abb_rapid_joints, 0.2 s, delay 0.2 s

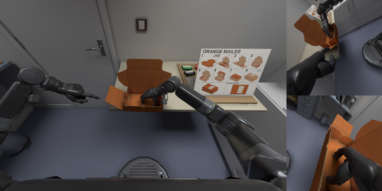R joints 48 29 -57 94 68 -65 -24, 460 -38 897, 1 1 -100, 30 95 1, 64, tips 15 7 124, 23 86 125, 6 86 125, -10 41 65, -22 39 59. L joints 26 59 -12 101 93 -89 -50, 398 342 989, -2 3 -100, -32 95 4, 0, tips 34 -83 87, 27 -143 97, 5 -40 64, -9 -33 63, -24 -37 55. Torso joints 358. Base. Camera 71 2 1445, 64 0 -77, 0 -100 0
T_ROB_R: MoveAbsJ [48.4,28.7,-56.6,93.6,68.4,-65.4,-23.8], vmax, fine, tool0;
T_ROB_R: g_MoveTo 63.9;
T_ROB_R: Set_thumb [14.9,6.8,124.2];
T_ROB_R: Set_index [23.3,85.8,125.2];
T_ROB_R: Set_middle [6.0,85.6,125.1];
T_ROB_R: Set_ring [-9.8,40.6,65.2];
T_ROB_R: Set_little [-21.7,39.0,58.6];
T_ROB_L: MoveAbsJ [25.6,59.3,-11.7,101.1,92.8,-88.8,-50.1], vmax, fine, tool0;
T_ROB_L: g_MoveTo 0.0;
T_ROB_L: Set_thumb [34.0,-83.0,87.2];
T_ROB_L: Set_index [27.0,-143.5,96.6];
T_ROB_L: Set_middle [5.0,-40.4,63.8];
T_ROB_L: Set_ring [-9.3,-33.1,62.5];
T_ROB_L: Set_little [-24.2,-36.8,54.6];
Set_torso [357.6];
Set_base [0.0,0.0,0.0];

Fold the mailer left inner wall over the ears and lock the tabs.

T_ROB_R: MoveAbsJ [47.9,28.7,-56.9,93.0,68.6,-65.1,-24.6], vmax, fine, tool0;
T_ROB_R: g_MoveTo 62.3;
T_ROB_R: Set_thumb [15.1,8.0,124.4];
T_ROB_R: Set_index [23.3,86.0,125.2];
T_ROB_R: Set_middle [6.4,85.7,125.8];
T_ROB_R: Set_ring [-9.8,40.6,65.3];
T_ROB_R: Set_little [-21.4,39.0,58.6];
T_ROB_L: MoveAbsJ [28.4,58.3,-13.0,99.3,92.4,-90.4,-51.5], vmax, fine, tool0;
T_ROB_L: Set_thumb [33.7,-82.7,87.1];
T_ROB_L: Set_index [27.2,-143.1,96.8];
T_ROB_L: Set_middle [5.0,-40.4,63.7];
T_ROB_L: Set_ring [-9.4,-37.1,58.5];
T_ROB_L: Set_little [-24.9,-37.0,54.7];
Set_base [0.1,0.0,0.0];
